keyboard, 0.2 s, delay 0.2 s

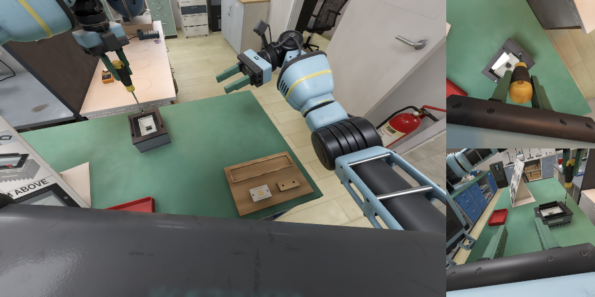R 4 242 404, -88 26 -40, -41 0 91, 50. L -331 256 484, 0 100 -1, 56 1 83, 33. Base. Head 4 55. Camera 489, 0 82 58, 100 0 0

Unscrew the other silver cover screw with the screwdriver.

L> a1 w1 q21 x33
